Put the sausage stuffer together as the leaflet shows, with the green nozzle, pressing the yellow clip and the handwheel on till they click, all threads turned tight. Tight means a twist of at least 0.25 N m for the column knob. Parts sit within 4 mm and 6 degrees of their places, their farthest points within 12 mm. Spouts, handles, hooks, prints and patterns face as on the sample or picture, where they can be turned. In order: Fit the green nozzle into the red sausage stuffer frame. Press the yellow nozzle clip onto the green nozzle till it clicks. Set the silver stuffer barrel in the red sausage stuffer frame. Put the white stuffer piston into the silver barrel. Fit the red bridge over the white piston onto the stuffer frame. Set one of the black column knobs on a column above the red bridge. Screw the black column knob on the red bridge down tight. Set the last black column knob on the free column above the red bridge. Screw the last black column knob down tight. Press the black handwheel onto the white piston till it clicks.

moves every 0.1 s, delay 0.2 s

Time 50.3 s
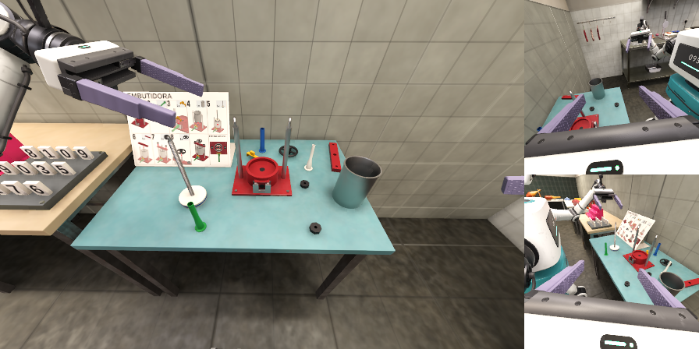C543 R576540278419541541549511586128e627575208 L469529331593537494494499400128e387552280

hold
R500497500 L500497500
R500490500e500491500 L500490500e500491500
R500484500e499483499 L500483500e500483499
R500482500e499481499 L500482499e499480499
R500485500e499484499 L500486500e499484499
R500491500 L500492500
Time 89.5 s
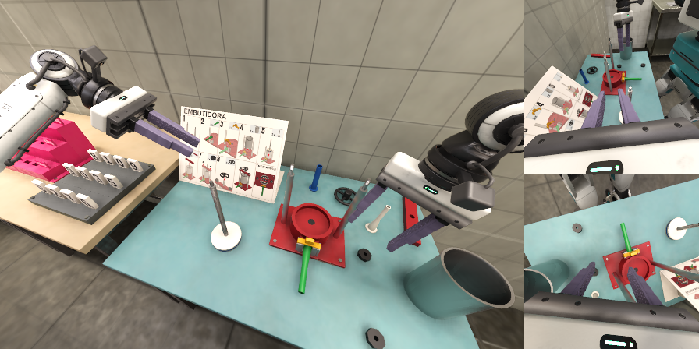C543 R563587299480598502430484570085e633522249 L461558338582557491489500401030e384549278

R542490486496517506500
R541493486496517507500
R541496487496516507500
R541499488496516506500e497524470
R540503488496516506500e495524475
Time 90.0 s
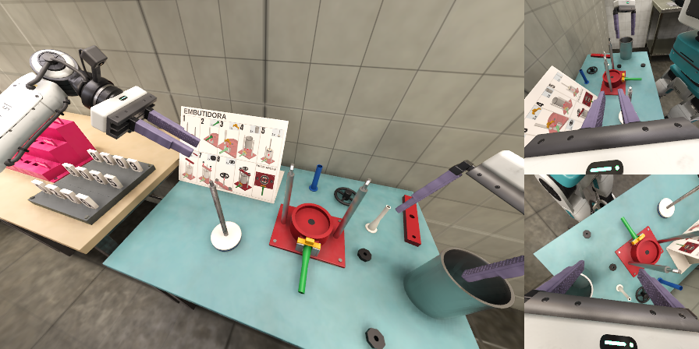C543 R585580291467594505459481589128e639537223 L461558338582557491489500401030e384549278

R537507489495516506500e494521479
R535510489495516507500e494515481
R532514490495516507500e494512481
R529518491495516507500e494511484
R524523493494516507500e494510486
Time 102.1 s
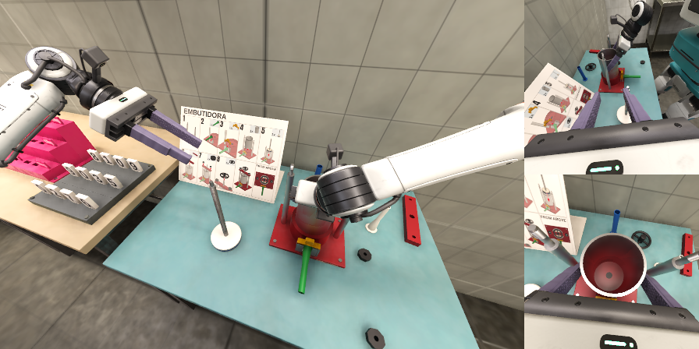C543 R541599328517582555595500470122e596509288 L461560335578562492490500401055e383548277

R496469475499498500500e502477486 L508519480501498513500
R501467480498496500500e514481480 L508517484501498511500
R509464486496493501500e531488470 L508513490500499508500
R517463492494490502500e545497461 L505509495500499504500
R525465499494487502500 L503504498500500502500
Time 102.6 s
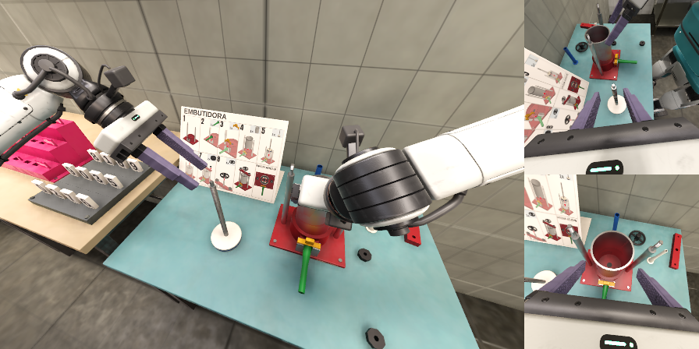C543 R539582315515582555596500473122e598498281 L465570324561579497495500400055e380546273

R532468504495485502500 L501501499500500501500
R537472509495484503500
R540477511495483503500
R542482513497483503500
R542486514498483503500
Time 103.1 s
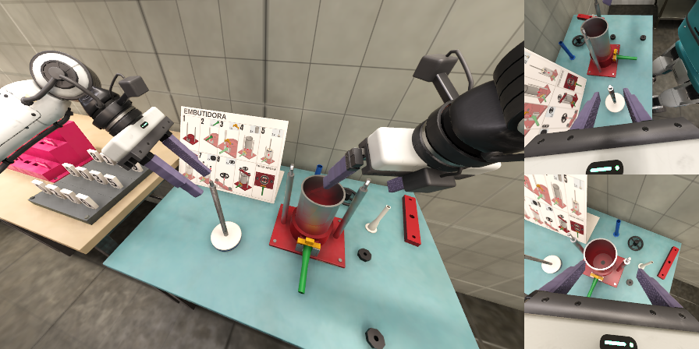C543 R553563315498588547600503499122e625506256 L467572323557582498496500400055e380546274

R541490514499483504500
R540493515501482504500
R539496515502483504500
R537497514503483504500
R535498513505483504500
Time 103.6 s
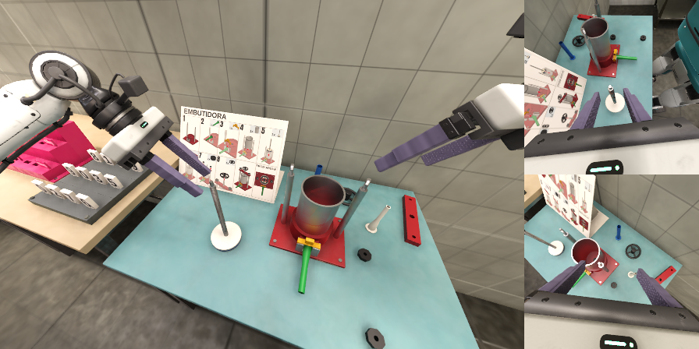C543 R576556322475588540594512532122e636522240 L467572323557582498496500400055e380546274

R534499512506484504500
R533501512506485505500
R531502512507485505500
R529502511508485505500
R528502509508485505500
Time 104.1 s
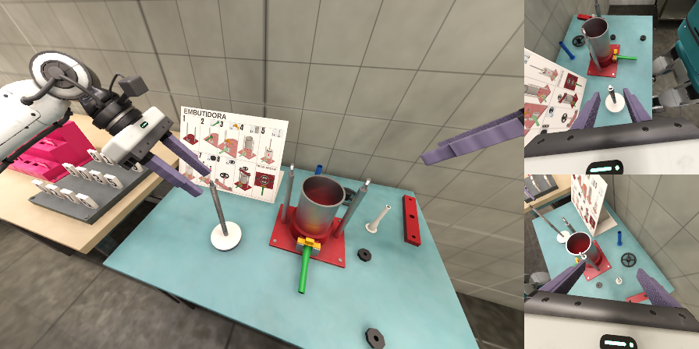C543 R596555329454582536578517560122e638528236 L467572323557582498496500400055e380546274

R527502508509485505500e497495511
R526503508510486505500
R524503508511487505500
R523504506511488505500
R520503505510489504500
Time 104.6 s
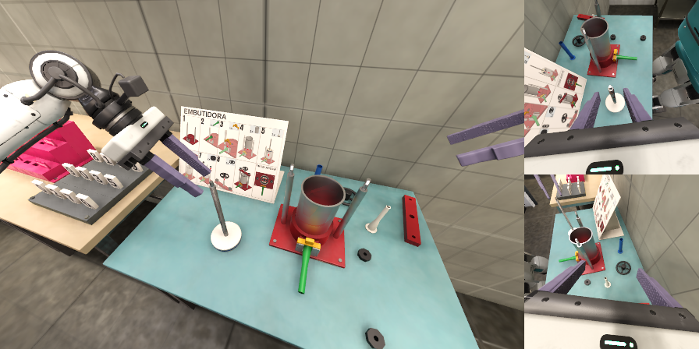C543 R610556334437571532557514581122e636527242 L467572323557582498496500400055e380546274

R516502504509491503500
R511502503507494502500
R507501501504496501500
R504501500 L500500500
hold
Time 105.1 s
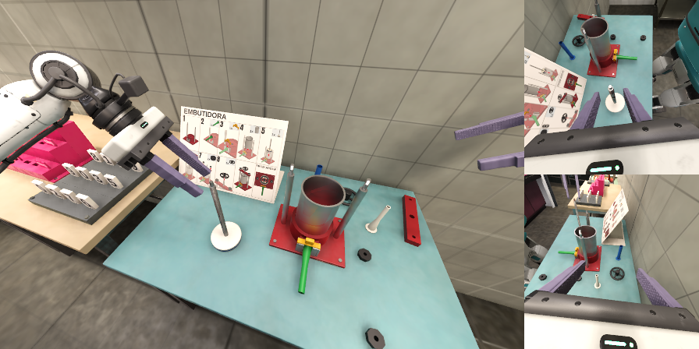C543 R621558337425558530538501593122e633527253 L467572323557582498496500400055e380546274

R500500500
hold
hold
L502503500
L504506500
R500500500500500501500 L506509500
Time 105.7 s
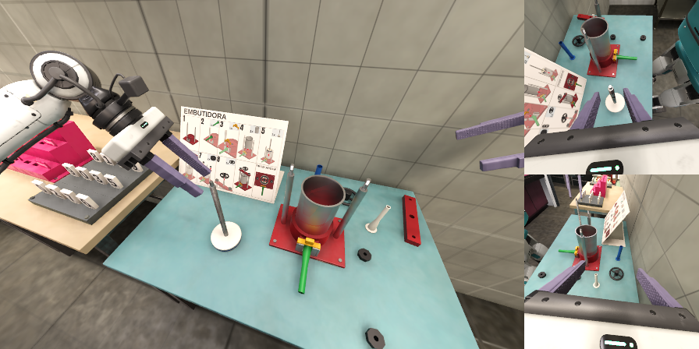C543 R622558337424558530536500593122e632527255 L467572323557582498496500400055e380546274

L508512500
L510515500
L511516500
L510514500
L508511500
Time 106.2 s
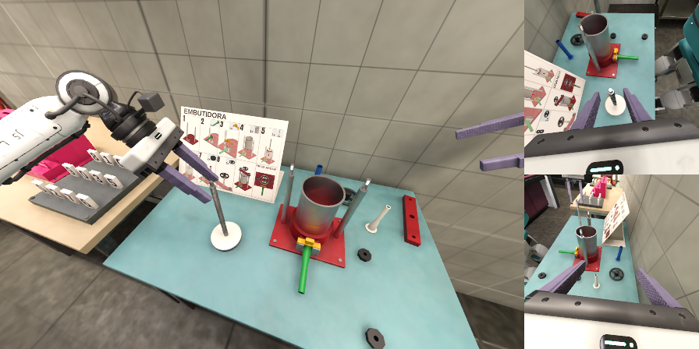C543 R622558337424557530536500593122e632527255 L471579323557582498496500400055e381549275

L505507499
L503504500
L501502500
L500501500
hold
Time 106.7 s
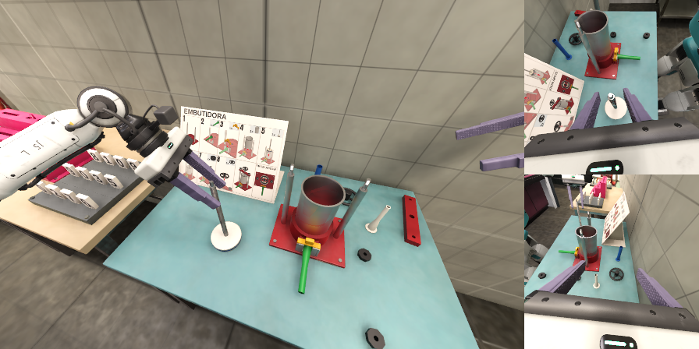C543 R622558337424557530536500593122e632527255 L474583323557582498496500400055e383551276

hold
L500500500500500500460
L500500500500500500460
L500500500500500500460
L500500500500500500460
L500500500500500500468
hold
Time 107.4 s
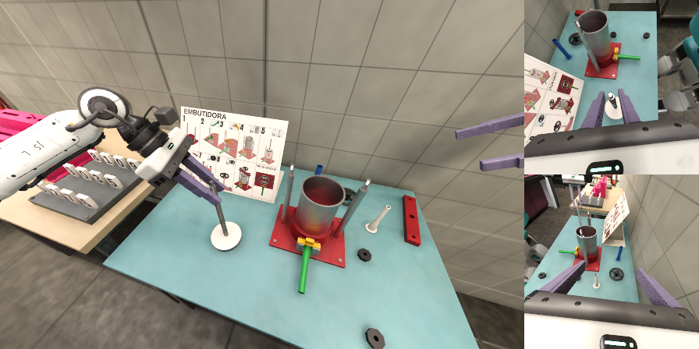C543 R622558337424557530536500593122e632527255 L474584323557582498496500400021e383551276

hold
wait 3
L500496500
L500491500
L503480500
L508471499499501500500
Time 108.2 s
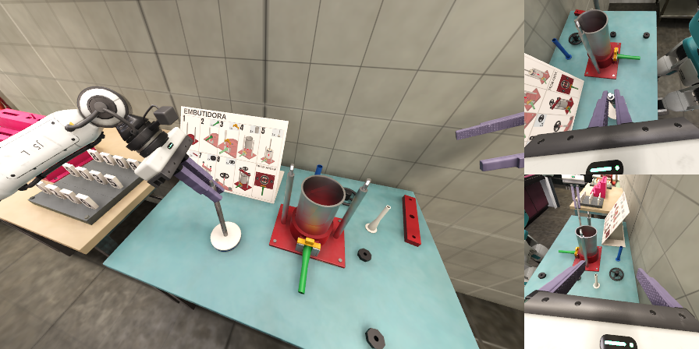C543 R622558337424557530536500593122e632527255 L474583322557582498496500400014e383551276

L514463498498501500500
L519458497498501500500
L524456495498502500500
L529456494497502500500
L532457494497501499500
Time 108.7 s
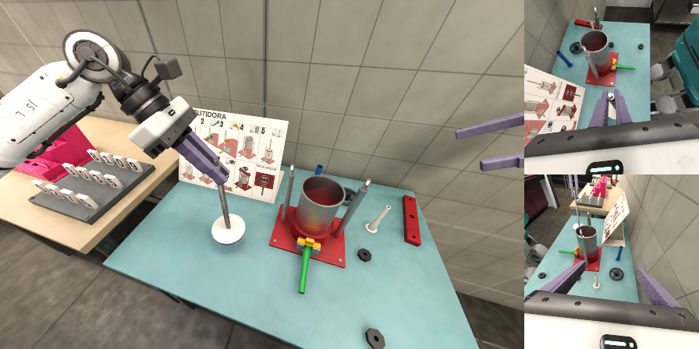C543 R622558337424557530536500593122e632527255 L481565321555583493494496400014e389545284

L533458495497501499500
L534459495498502500500
L536461495498501500500
L538463496499500500500
L540465497
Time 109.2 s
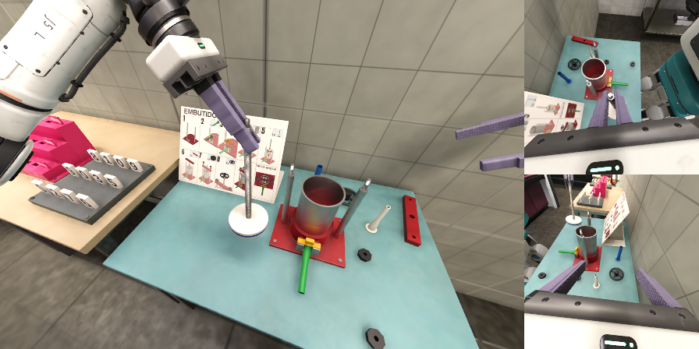C543 R622558337424557530536500593122e632527255 L499542318554583485490489401014e408531297

L542468500
L544472503
L545477507503499498500
L546484512505497498500
L543493517505497498500
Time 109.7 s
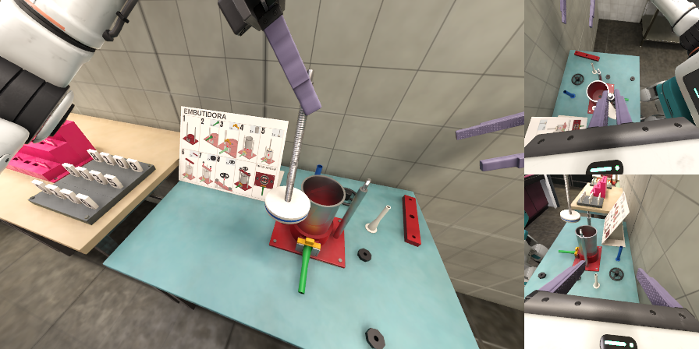C543 R622558337424557530536500593122e632527255 L523525318554583485490489401014e431515301

L537500521505497498500
L527507520505497498500
L517510515504498499500
L507509509502499499500
L502506504
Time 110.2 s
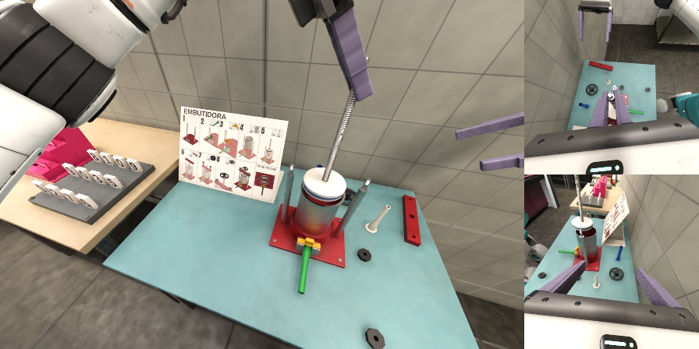C543 R622558337424557530536500593122e632527255 L543524327557582496495499400014e449509299

hold
L499500499
hold
hold
L499503500
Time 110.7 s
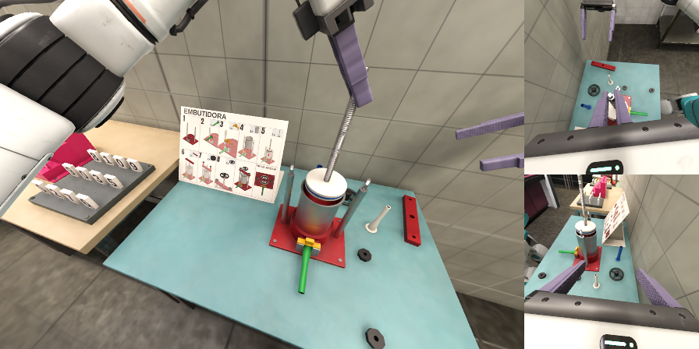C543 R622558337424557530536500593122e632527255 L545527329557582497495500400014e450511300

L499507499
L500507499
L500504500
L500503500
L499503500
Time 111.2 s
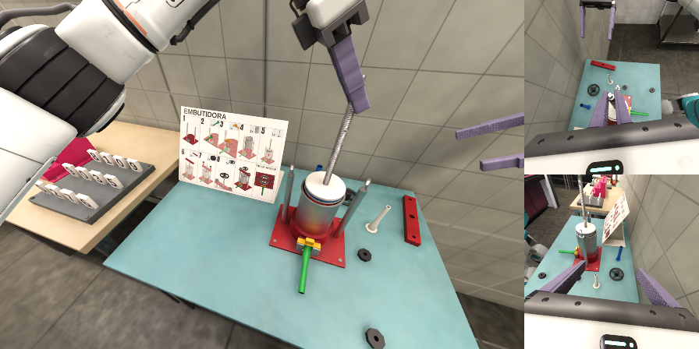C543 R622558337424557529536500593122e632527255 L545530329558582497495500400014e449513300

hold
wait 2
L500499499
hold
L499502500
L499506500
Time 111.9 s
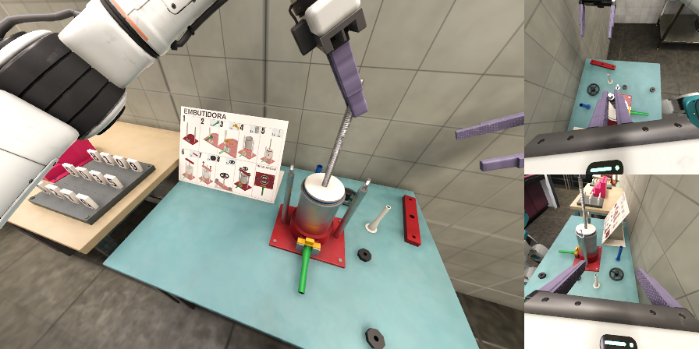C543 R622558337424557530536500593122e632527255 L544531329557582497495500400014e448514301

L500515500
L501524500
L501531500499500501500
L501535500
L500536500
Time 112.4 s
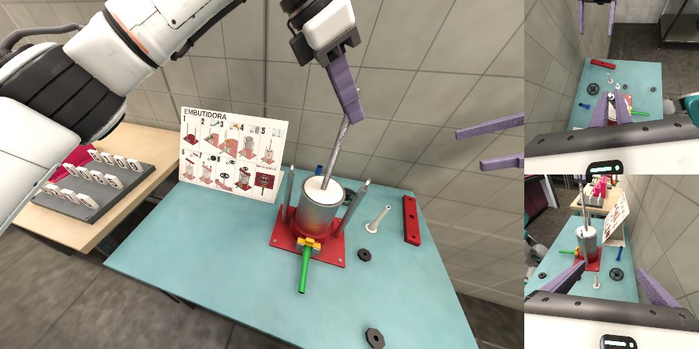C543 R622558337424557530536500593122e632527255 L544536329558582498496500400014e446517302

L500537500
L500537500
L501537500
L501536500
L500534500
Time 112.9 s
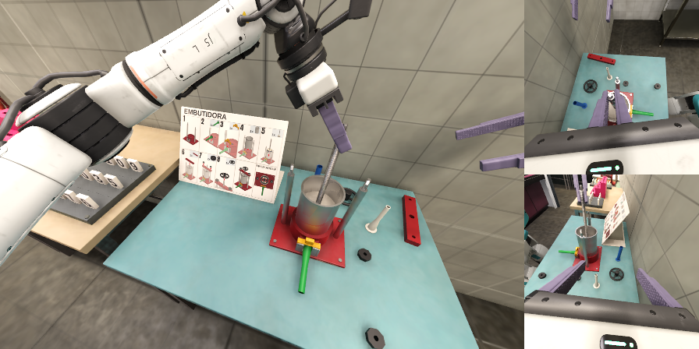C543 R622558337424557530536500593122e632527255 L544552329558582498496500400014e442527304

L500530500
L500526499
L500522499
L500518499
L500513500
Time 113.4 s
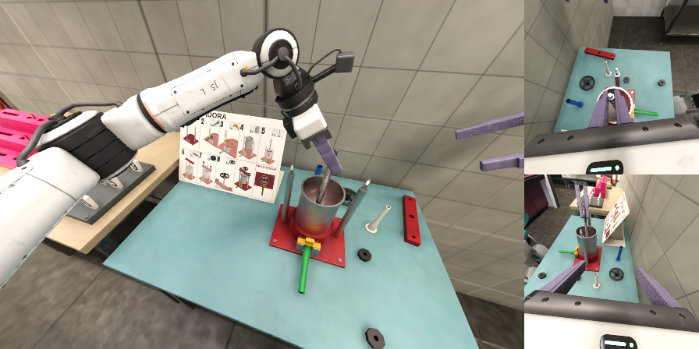C543 R622558337424557530536500593122e632527255 L544567329558582498496500400014e439535304

L500510500
hold
hold
L500505500
L500502500500500501531
L500501499
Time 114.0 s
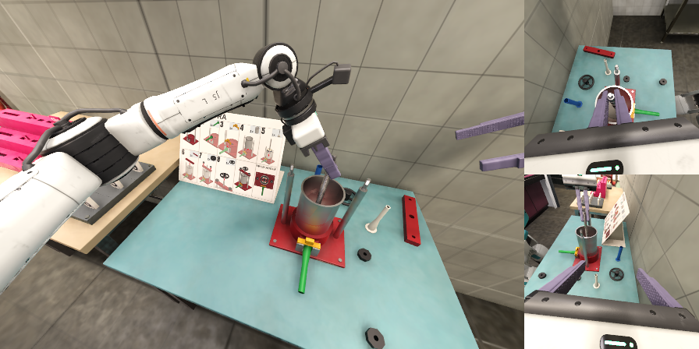C543 R622558337424557530536500593122e632527256 L545570329558582498496500400014e439537305

hold
hold
hold
L500500500500500500500
hold
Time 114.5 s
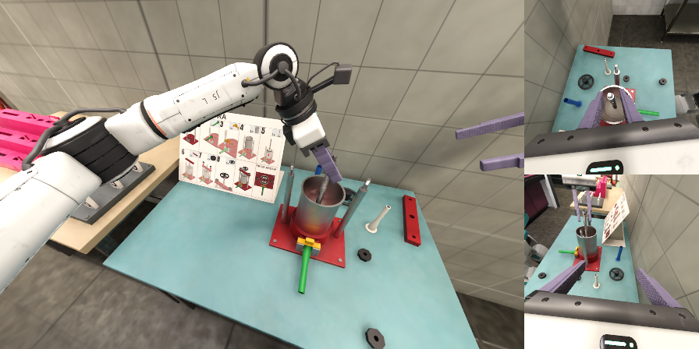C543 R622558337424557530536500593122e632527255 L544570329557582498496500400038e439537304

hold
R500502500500502499460 L498496501
R500503501499504498460 L494492501
R500505501499507498460 L489486500
R500507502498510497500 L485481500
R500509502497514496500 L478477501500500498500
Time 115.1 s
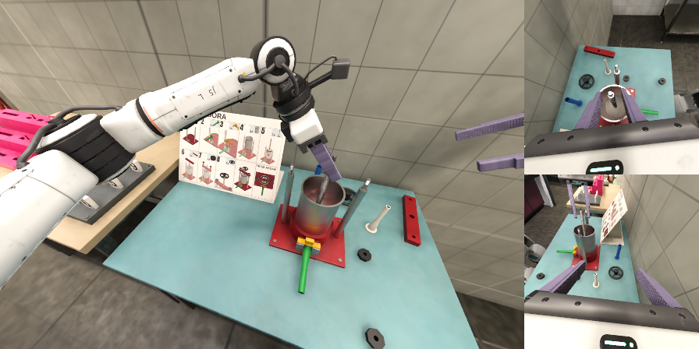C543 R622559337426559532540500592122e633527253 L543567329557582498496500400045e438536304

R499511503497516495463 L471476502500501497500
R499512503497516496500 L464481502499501495500
R499512502498516497500 L460487503500501493500
R500513502498517497500 L456493504500502493500
R500512502497517498500 L454497504499502493500
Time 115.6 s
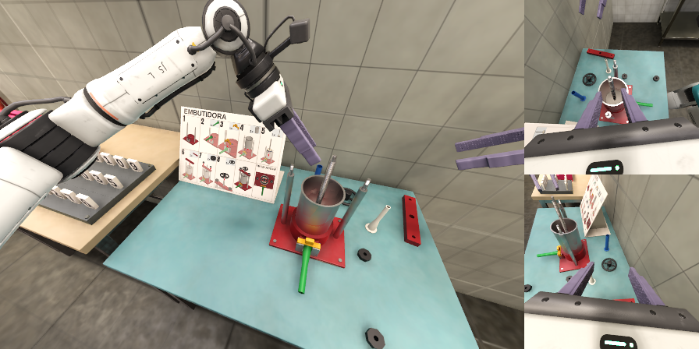C543 R622564339440566546562501579082e638531238 L529556330561579498495500400045e426534303

R500513501497517498500 L453500505499501494500
R500515501498517498500 L453502506499501494500
R501515501498517499500 L454504505499502494500
R502516501497517500500 L454505506499502495500
R502518500497516500500 L454505507499501495500
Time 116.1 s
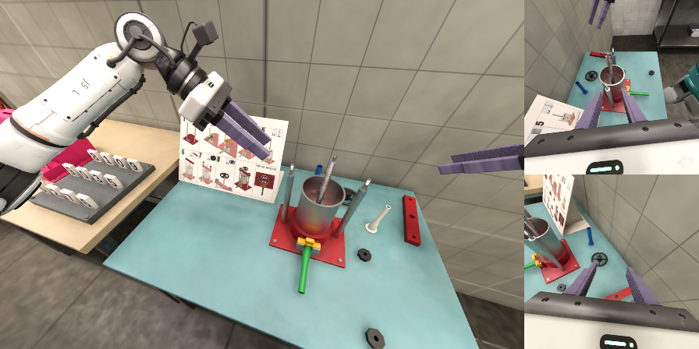C543 R622573340463571560586500551070e639536226 L501555333572569495493501400045e403542294

R502519500497517500500 L453505507499501495500
R502520500497517500500 L453505506499502495500
R503522500497517500500 L455504507499502496500
R505524500497517501500 L461504507499501496500
R506525499497517501500 L467502505499501497500
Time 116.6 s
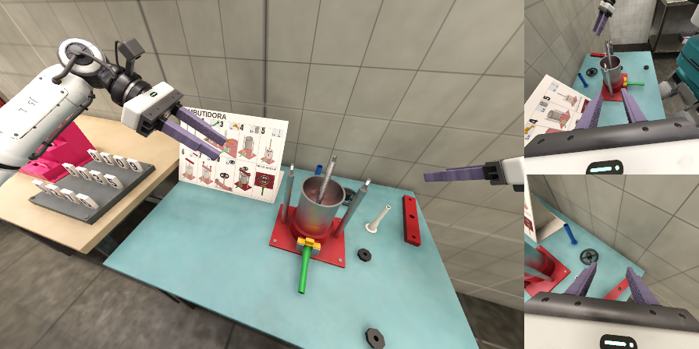C543 R623583340484574565598502521070e639537221 L475557336579561492490500401045e389548283

R506527499496517501500 L477502503500501498500
R507529500496517500500 L486501503500500499500
R509532500497517500500 L493501502
R510535499497517500500
R512538499496517500500
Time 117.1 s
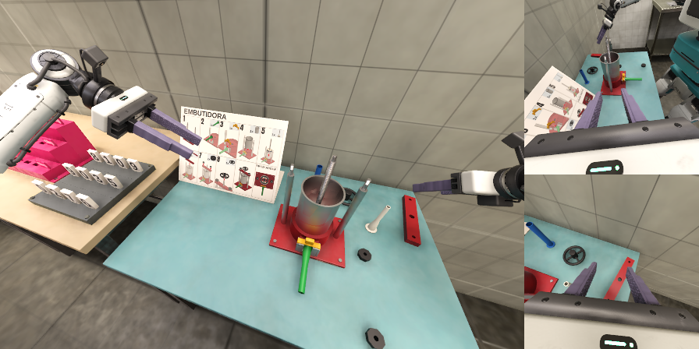C543 R627598340505579562599503488070e639537224 L461558338582557491489500401045e385550279

R514539500497517500500
R514537500498515499500e497497524 Le500500501
R512532500498512499500
R509521501499509499500
R505516498499506500500
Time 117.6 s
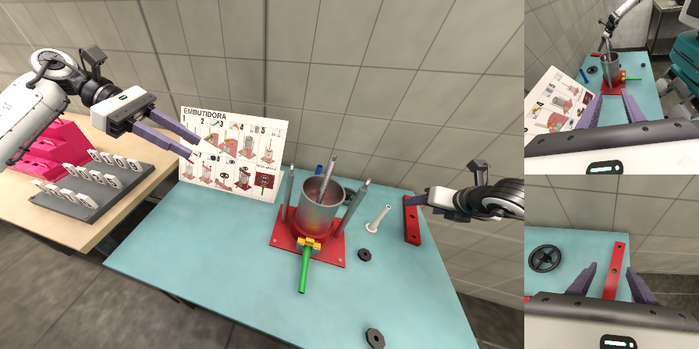C543 R633617339521582554592501461070e638536235 L461558338581558491489500401045e385549279

R503507499
hold
hold
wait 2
R500503501
R501508502
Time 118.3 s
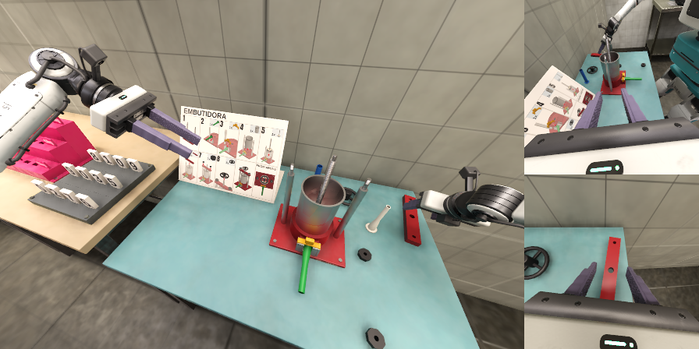C543 R636624339527582551588500453070e637536241 L461558338581557491489500401045e385549279

R502514504
R503518504500501499500
R503519504
R502518504e497507508
R501513503 Le498497498
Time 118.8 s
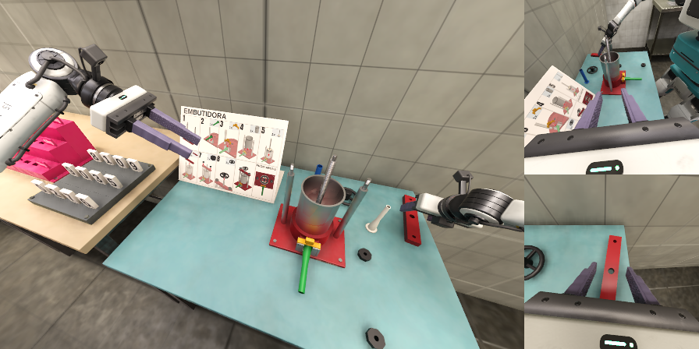C543 R636629341527582551588500453070e636537244 L461558338581557491489500401045e385549279

R501507501
hold
R500501500
hold
hold
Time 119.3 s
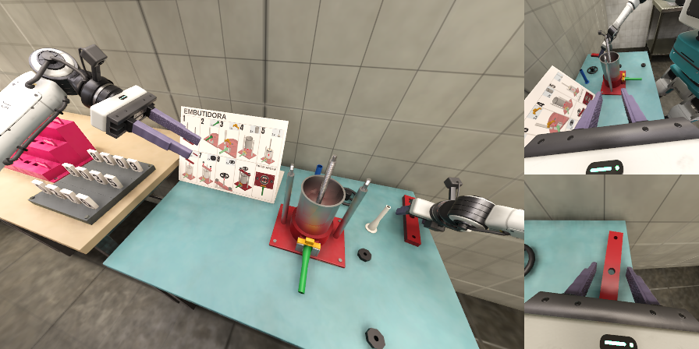C543 R637636342528582550588500452070e635539248 L461558338581557491489500401045e384549278

R500500500500500500460
R500500500500500500460
R500500500500500500460
hold
R500500500500500500460
R500500500500500500490
R500500500500500500490
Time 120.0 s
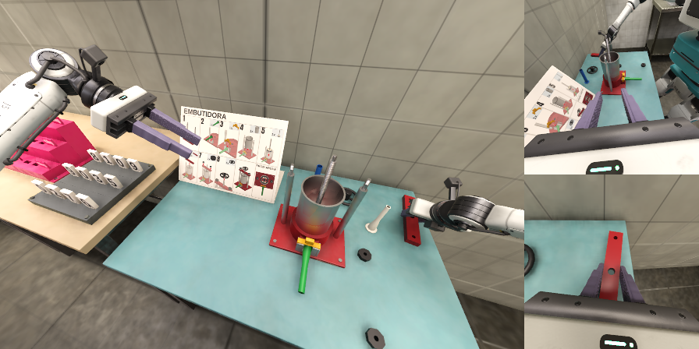C543 R637636342528582550588500452037e635539248 L461558338581557491489500401045e384549278

R500500500500500500490
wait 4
R500496500
R499491500
R497481501500498501500
R493473501500496501500
R488464501500492500500
R483459501501488501500
R478456500501486501500
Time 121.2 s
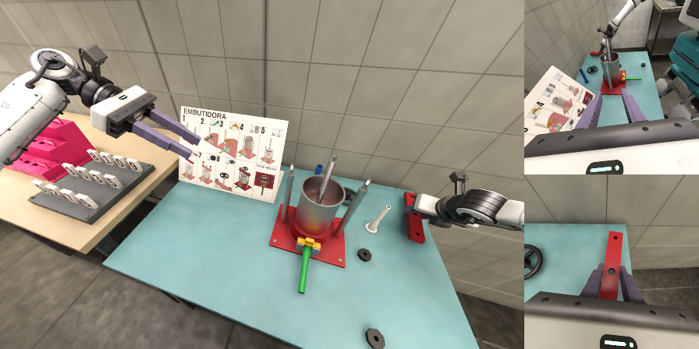C543 R636629342525583550589500455037e636538244 L461558338581557491489500401045e384548278

R473456500501484501500
R469457500501482501500
R468458499501482500500
R467458499501483500500
R466458498501483500500
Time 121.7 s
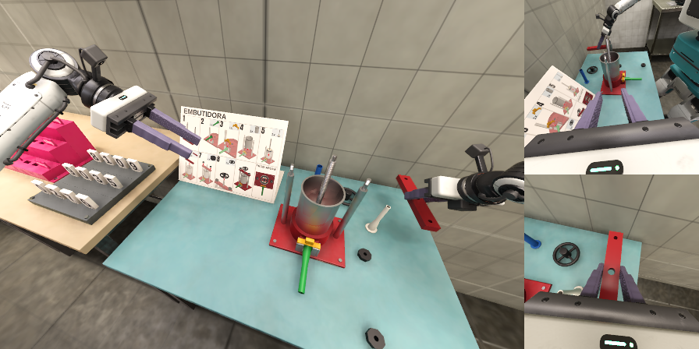C543 R623607342508583556598502482037e638535234 L461558338581557491489500401045e384549278

R465459498501482500500
R463461497502482500500
R462462496502483499500
R462463496501483499500
R461464496501482499500
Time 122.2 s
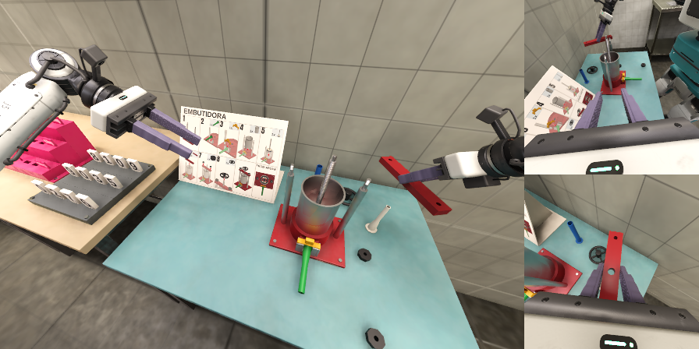C543 R604585340489582556599502516037e638534232 L461558338581557491489500401045e384549278

R460466495501482499500e496487515
R460467494501483499500e496486515
R461469494501483499500e494485518
R461471494500483499500e493485520
R461472494500483499500e492484520
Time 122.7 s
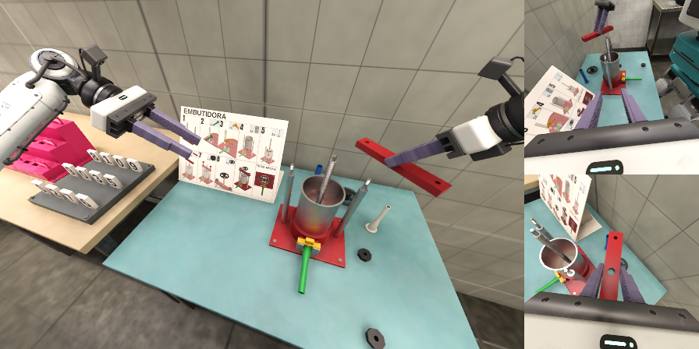C543 R582566337473582551588499548037e637528240 L461558338581557491489500401045e384548278

R461476493500483499500e491483519
R462478493500483500500
R464481493500483500500
R466484494500483500500
R469488493500483501500
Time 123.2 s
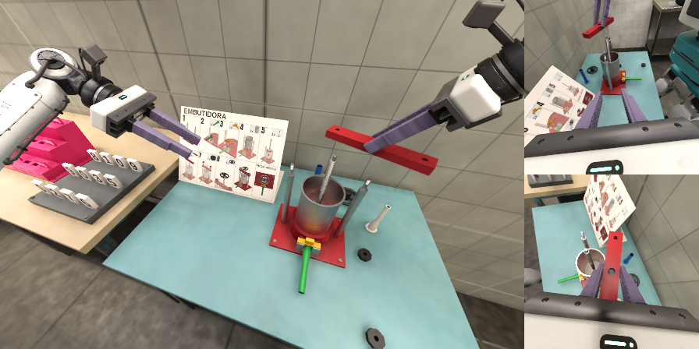C543 R560552334459583538566498575037e632519251 L461558338581557491489500401045e384548278

R472492493500483501500
R477498495500485502500
R482504496500487502500
R488507497500491501500
R494508498500495501500
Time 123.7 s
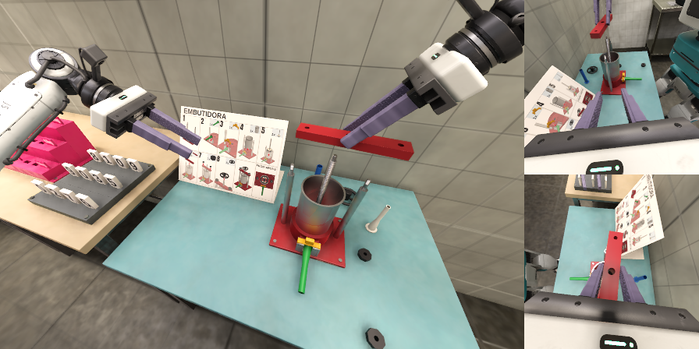C543 R543547330448583522539499592037e626515262 L461558338581557491489500401045e384548278

R498507499
R500505499
R500502499
hold
hold
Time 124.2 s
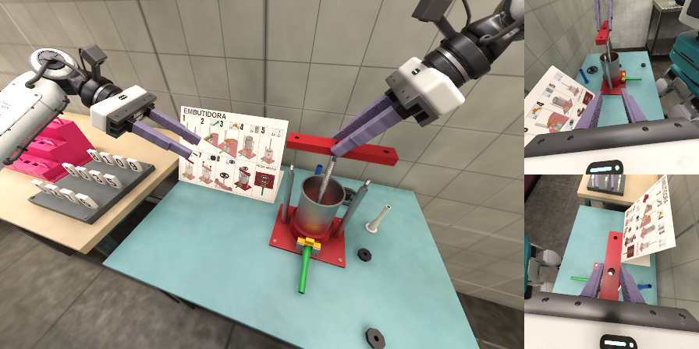C543 R540552329445582517530500595037e625517264 L461558338581557491489500401045e384548278

R500505500
R500511500
R500510500
R501505500
R501503499
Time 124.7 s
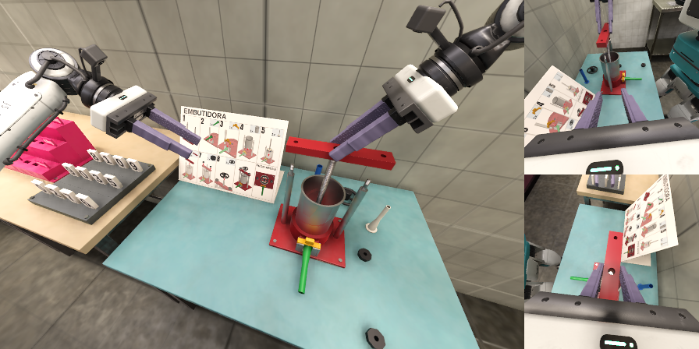C543 R540554329445582517530500595037e625518264 L461558338581557491489500401045e384548278

R500504499
R500504500
R500503500e500498499
hold
hold
